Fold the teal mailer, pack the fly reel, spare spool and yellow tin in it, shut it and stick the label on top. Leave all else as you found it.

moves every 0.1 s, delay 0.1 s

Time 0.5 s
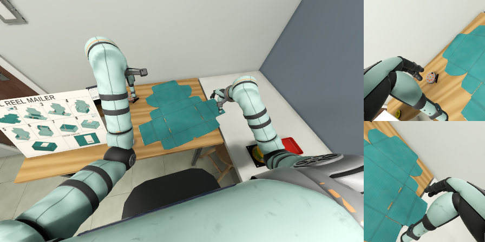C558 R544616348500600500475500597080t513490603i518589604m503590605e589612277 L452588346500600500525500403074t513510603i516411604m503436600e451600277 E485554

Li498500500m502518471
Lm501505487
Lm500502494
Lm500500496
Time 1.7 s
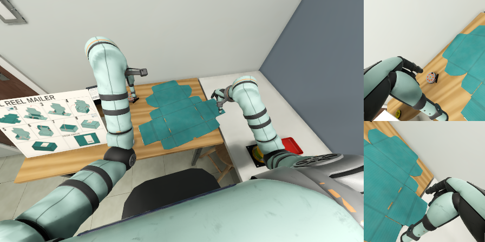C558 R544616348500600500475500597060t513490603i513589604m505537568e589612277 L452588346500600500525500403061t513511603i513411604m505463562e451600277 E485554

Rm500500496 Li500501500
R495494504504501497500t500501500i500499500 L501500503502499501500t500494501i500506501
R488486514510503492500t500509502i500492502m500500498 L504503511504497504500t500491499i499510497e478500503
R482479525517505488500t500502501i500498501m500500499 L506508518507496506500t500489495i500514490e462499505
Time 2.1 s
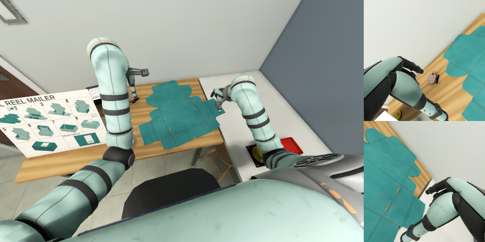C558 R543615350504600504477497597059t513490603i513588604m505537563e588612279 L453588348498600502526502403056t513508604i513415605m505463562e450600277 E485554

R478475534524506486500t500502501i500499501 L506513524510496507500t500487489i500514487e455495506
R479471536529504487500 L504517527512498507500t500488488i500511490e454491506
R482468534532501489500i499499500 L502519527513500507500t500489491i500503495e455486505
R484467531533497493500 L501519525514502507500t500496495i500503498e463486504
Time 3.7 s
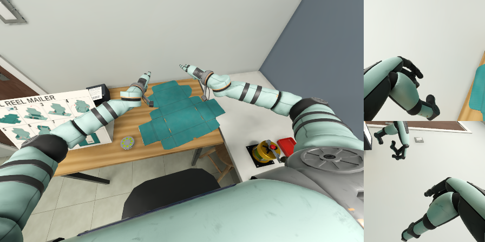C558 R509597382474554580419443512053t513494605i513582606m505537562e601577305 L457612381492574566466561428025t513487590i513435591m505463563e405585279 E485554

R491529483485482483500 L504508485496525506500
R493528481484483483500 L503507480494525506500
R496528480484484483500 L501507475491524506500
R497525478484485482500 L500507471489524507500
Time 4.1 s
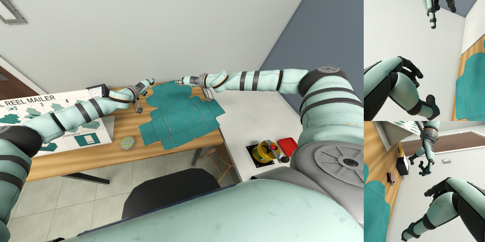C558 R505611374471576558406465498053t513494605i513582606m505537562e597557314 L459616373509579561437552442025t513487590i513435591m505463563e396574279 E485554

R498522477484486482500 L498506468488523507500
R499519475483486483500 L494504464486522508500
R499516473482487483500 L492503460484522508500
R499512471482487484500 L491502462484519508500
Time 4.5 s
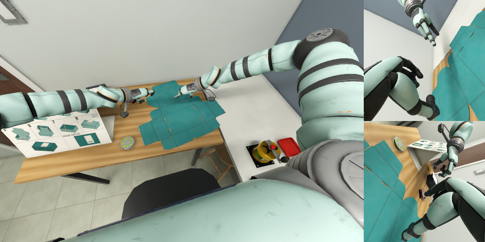C558 R504622363482593532402487483053t513494605i512583606m505537562e583539322 L458620358516590541415534460025t513487590i513435591m505463563e393553282 E485554

R498509470482487485500 L491502468487515507500
R498507477487491489500 L494502479491510505500
R499507488494496495500 L498504490495505502500
R500506496 L501504497
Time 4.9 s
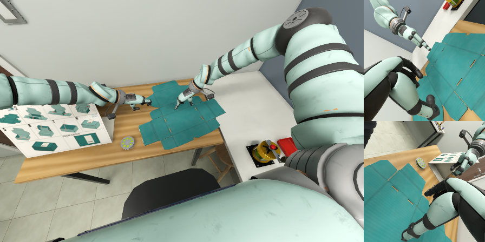C558 R504627353497599510405500469053t513494605i512583606m505537562e567531325 L455622347515596524406521472025t513487590i513435591m505463563e396538284 E485554

R500505498 L502504499
R500504498 L501503498
R500503499 L500502498
R499501499
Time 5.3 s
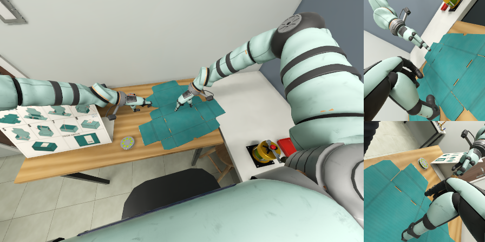C558 R504629352497600509405500469053t513494605i512583606m505537562e566533326 L455624346515596522406521473025t513487590i513435591m505463563e396540284 E485554

hold
hold
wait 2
R501498498
R501497498 L501497498
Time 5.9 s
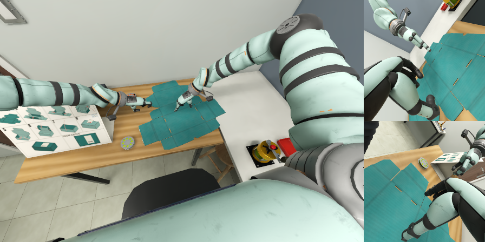C558 R504630352497600509405500469054t513494605i512583606m505537562e566534326 L455624346515596522406521473025t513487590i513435591m505463563e396540284 E485554

R500497498
hold
hold
hold
B501495502
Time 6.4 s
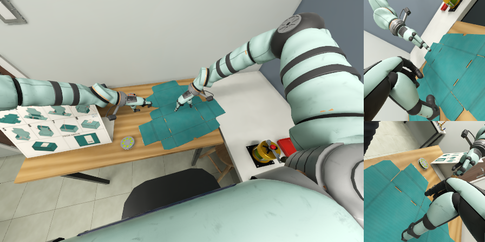C558 R504629352497600509405500469054t513494605i512583606m505537562e566533326 L455624346515596522406521473025t513487590i513435591m505463563e396540284 E485554

B504483508
R503499500500500500500 B507468515
B510457521
B512451524
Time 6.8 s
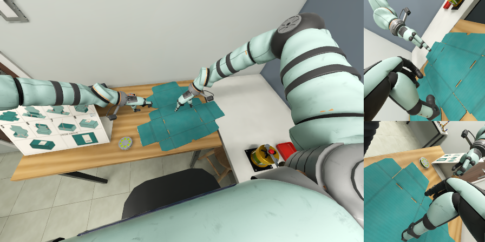C557 R506629353498600509405501469054t513494605i512584606m505537562e568533326 L456624347515596523406521473025t513487590i513435591m505463563e398540286 E485554

B512451523
R498498499 B510457520
B507470514
B503486507
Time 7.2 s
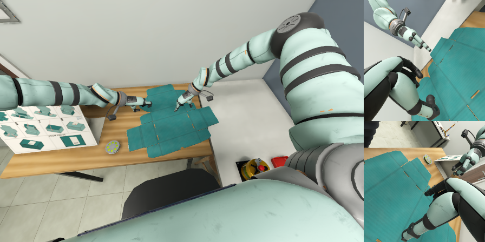C558 R503630352496600508405499469054t513494604i512584606m505537562e562533323 L454624346514597522406520473025t513487590i513435591m505463563e392540283 E485554

hold
hold
hold
hold
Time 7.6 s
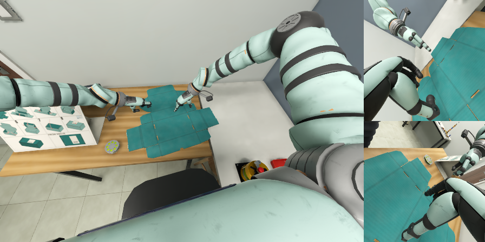C558 R504629352498600509405500469054t513494605i512584606m505537562e567533326 L455624346515596523406521473025t513487590i513435591m505463563e397540285 E485554

hold
hold
hold
hold
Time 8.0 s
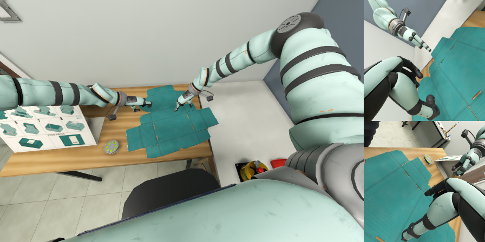C558 R504630352497600508405500469054t513494604i512584606m505537562e565533325 L455624346514596522406520473025t513487590i513435591m505463563e395540284 E485554

hold
R500503498e499507501 L500503499e501506502
R501512499e501515503 L501512499e499514503
R501520500e502523505 L501520500e497522504
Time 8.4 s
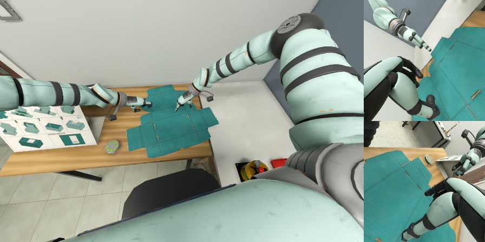C558 R504630352497600509405500469054t513494604i512584606m505537562e566533326 L455625346515596523406521473025t513487590i513435591m505463563e397540285 E485554

R500524500499500500500e502526506 L500524500e496525505
R499524500e501526506 L499523500500500500500e496525505
R500521499e502524506 L499521499e496524505
R500515498501500500500e503519505 L500516498e496519504
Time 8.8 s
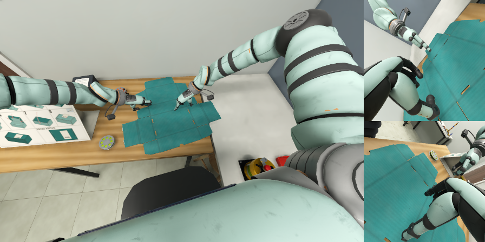C560 R505630347497600507405500469054t513494604i512584606m505537562e568532323 L456625341515596522406520473025t513487590i513435591m505463563e396538281 E485554

R500508498e502512504 L501508498e497512503
L501500498
R501497499
L500498499
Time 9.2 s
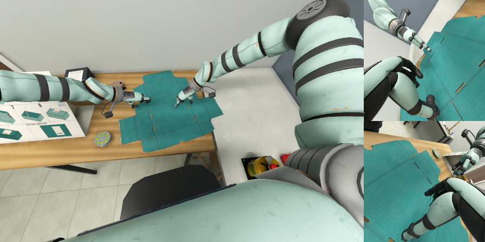C561 R506627344497600508405500469054t513494604i512584606m505537562e571531321 L457621338515596522406521473025t513487590i513435591m505463563e395537279 E485554

R500500498
hold
E504500
E521499
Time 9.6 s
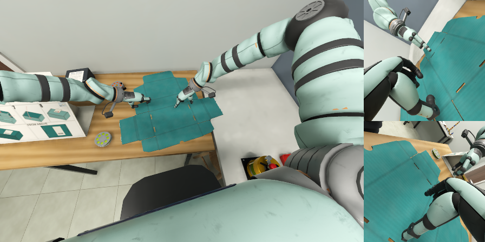C561 R506627344497600508405500469054t513494604i512584606m505537562e570531322 L457622339515596522406521473025t513487590i513435591m505463563e395537280 E485554

E544497
E559496
E553497
hold
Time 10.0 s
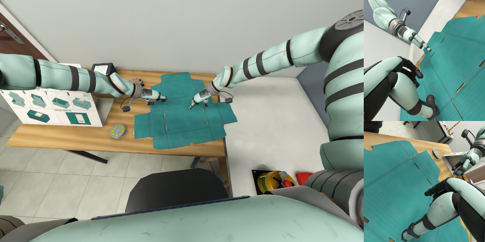C561 R526628341499600509401500487054t513494604i512584606m505537562e585531307 L477622344518596519403521490025t513487590i513435591m505463563e405537297 E495554

hold
hold
hold
hold
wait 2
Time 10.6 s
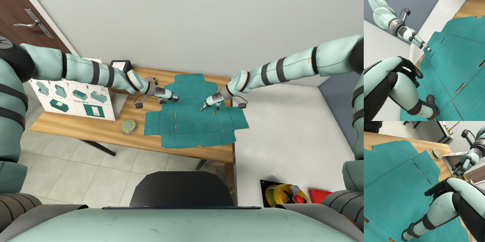C561 R535628338500600509400500494054t513494604i512584606m505537562e591531300 L486622346520596518402521498025t513487590i513435591m505463563e411537305 E500553

R496497500 L495500503
R491496500 L491501507
R489496501 L489501508
R489496501 L488501508
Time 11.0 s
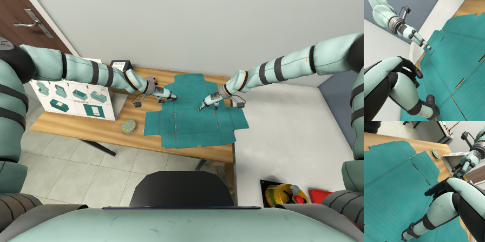C561 R532627339500600509400500495054t513494604i512584606m505537562e590531301 L483623348520596517402521498025t513487590i513435591m505463563e410538305 E500553

R490497501 L488506509
R491499501 L488511510
R492502500 L488514510
R492505500 L488514510
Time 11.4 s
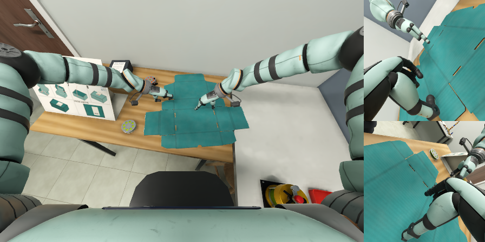C561 R528627340500600509400500495054t513494604i512584606m505537562e587531302 L478627353520596517402521498025t513487590i513435591m505463563e409542305 E500553

R493507500 L490512508
R493507500 L493511505
R495506500 L495511503
R496506499 L495510503
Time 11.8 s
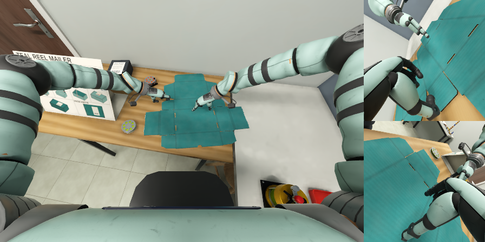C561 R525630340500600509400500494054t513494604i512584606m505537562e584533304 L474633356520596517402521498025t513487590i513435591m505463563e410548305 E500553

R498506499 L496509502
R499505499 L498508501
R499505499 L499507500501500500500
R499505499 L499506499
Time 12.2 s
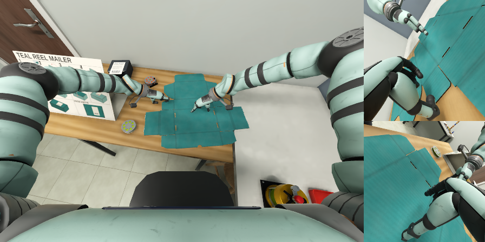C561 R524633340500600509400500494054t513494604i512584606m505537562e583536305 L473638358520596518402521498025t513487590i513435591m505463563e411552305 E500553

L499503499
R500500499 L500500499
hold
hold
R501504499 L500504499
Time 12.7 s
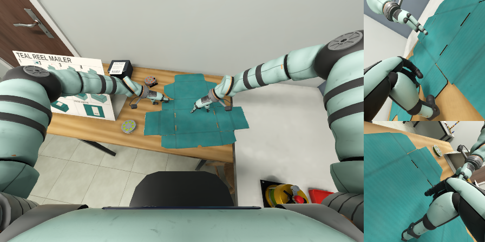C561 R524635340500600509400500494054t513494604i512584606m505537562e583538305 L473639358520596518402521498025t513487590i513435591m505463563e411554305 E500553

R501510498500499500500 L500510499
R500512499 L500507499
R500512499
R501511499
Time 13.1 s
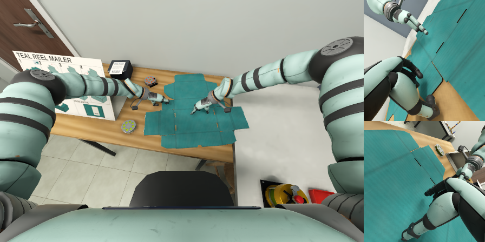C561 R524639340499600508400500494054t513494604i512584606m505537562e582541305 L472642358520596518402521498025t513487590i513435591m505463563e412557305 E500553

R500508499
R500504499
R500502499
hold
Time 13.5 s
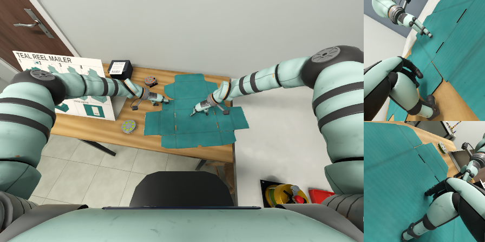C561 R524643341499600509400500494054t513493604i512584606m505537562e582545306 L472642358520596518402521498025t513487590i513435591m505463563e412557305 E500553

Ri501502499
hold
hold
R501504498i501503499 L501503499500499501500
R502507497i500504499 L502507498
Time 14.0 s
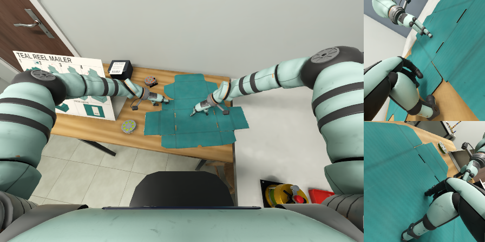C561 R524643341499600509400500494054t513493604i513583606m505537562e582545306 L473643358520596518402521498025t513487590i513435591m505463563e412557305 E500553

R502508498 L502505498
R502509498500500500500 L501501500
R502510499
Ri502503499
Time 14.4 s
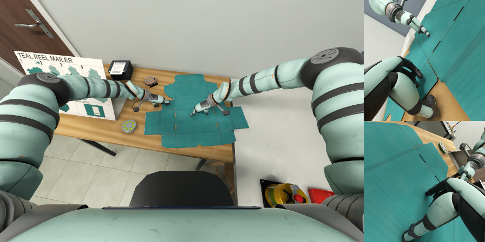C560 R524643341499600510400500494055t511493604i512585605m505537562e582546307 L473645358519596518402520497025t513487590i513435591m505463563e413559306 E500553

Rt502501501
hold
Ri502503499
Rt502501501
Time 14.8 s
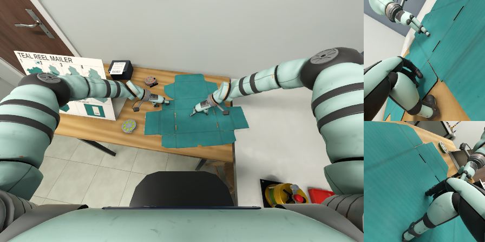C560 R524643341499600509400500494055t512493604i512585605m505537562e582546307 L473645358519596518402520497025t513487590i513435591m505463563e413559306 E500553

Rt503501501i503503499 L501499501
Ri503503499 L501499502
Ri503504498
Rt503502501
Ri502504498
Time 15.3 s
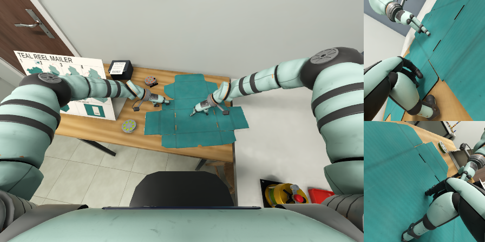C560 R524643342500600510400500494055t512493604i513585605m505537562e582546307 L473645359519596518402520497025t513487590i513435591m505463563e414559306 E500553

Ri502505498
Rt503502501i502505498 L502500500
Ri502506497 L504503500500501499500
Rt503503501i502506497 L507503500
Ri502507497 L510502500
Ri502507497 L512502501
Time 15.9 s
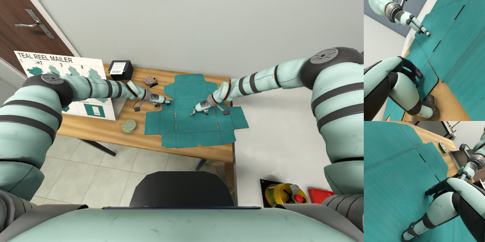C560 R525643342500600510400500494055t512493604i513585605m505537562e582546307 L475646359520596518402521498025t513487590i513435591m505463563e415560306 E500553

Ri502507496 L512502501
Ri502508496 L509501501t501500501
Rt503503500 L507500500t501499500
Ri502503499 L506496500t501498500
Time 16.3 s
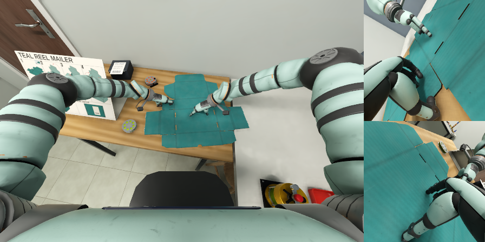C560 R525644342500600510400501494058t512492604i513590603m505537562e582546307 L478645359519596518402520498027t513489591i513435591m505463563e418560308 E500553

Ri501500501 L506489500t501497500
R503508498t503507502i500498502 L508482500t501496499
Rt503508502i500495502 L512479499
Ri500494503 L516478499t501494498
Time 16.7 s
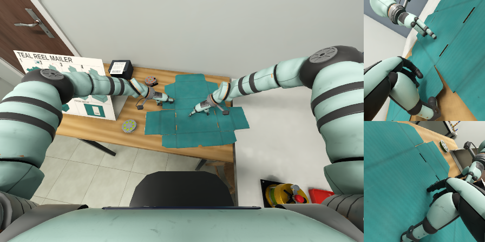C560 R525644341501600509400502494062t513490603i514593602m505537562e582545307 L479641359520596518402521498028t514490592i513435591m505463563e417557307 E500553

Rt503510503i500493503 L519480500
Ri500492503 L511485500t502493497
Rt502512503i500491503 L495490498
Rt501512503 L482503499
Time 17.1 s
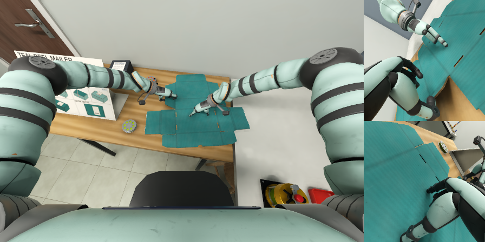C560 R525644341500600509400501494062t513489603i513591603m505537562e582546307 L484633359520596518402520498025t513487590i513435591m505463563e418550309 E500553

Rt500520504i500484504m500500498 L477523498t499501501
Rt501530504i501473505m500500497 L483531499t499503502
Rt501531504i501472505 L494526500
Rt501534502i501469504m500500497 L505516501
